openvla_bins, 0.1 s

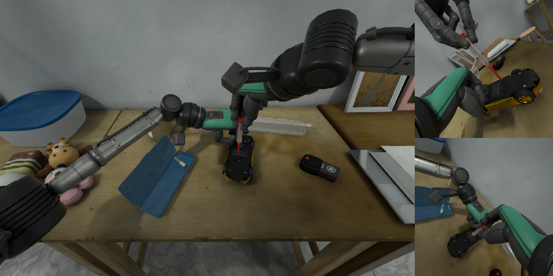R 79 -31 409, -2 69 73, -34 -69 64, 0, tips 14 41 124, 25 57 126, 5 54 125, -10 43 56, -22 42 51. L 94 16 534, 51 62 60, -86 39 32, 0, tips 21 -44 80, 17 -48 124, 6 -43 74, -10 -40 66, -22 -39 60. Base. Head 5 25. Camera 420, -2 -75 -66

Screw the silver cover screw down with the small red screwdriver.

129 128 128 129 135 137 0 128 128 128 128 128 128 128 128 128 128 128 128 128 128 128 128 128 128 128 128 128 0 128 128 128 128 128 128 128 128 128 128 128 128 128 128 128 128 128 128 128 128
